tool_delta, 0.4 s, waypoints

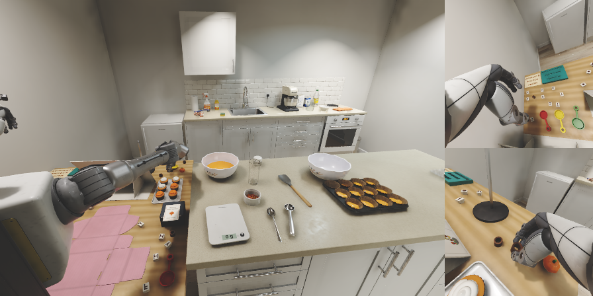R -413 721 1213, -35 92 -17, -43 1 90, 17, tips 16 33 134, 25 67 135, 7 67 135, -11 46 60. L -1092 286 906, 0 100 0, 51 0 -86, 61, tips 12 -12 134, 26 -89 135, 7 -90 135, -11 -43 71. Base. Camera 779, 0 41 91, 100 1 0

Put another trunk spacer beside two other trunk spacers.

R498500508499499502485t497511497i499495499m500494498r500499501 L500501500500500500501t500501500i500500500m500500500r500500500 B500500500
